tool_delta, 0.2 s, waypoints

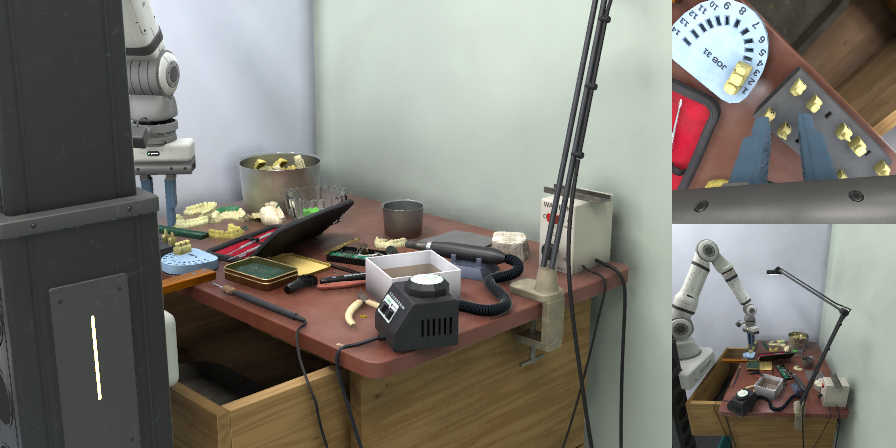R -279 405 1498, 0 100 0, -100 0 1, 21. Base. Camera 469, -1 27 96, 100 2 0

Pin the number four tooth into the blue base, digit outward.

R473514500500500461500 B500500500
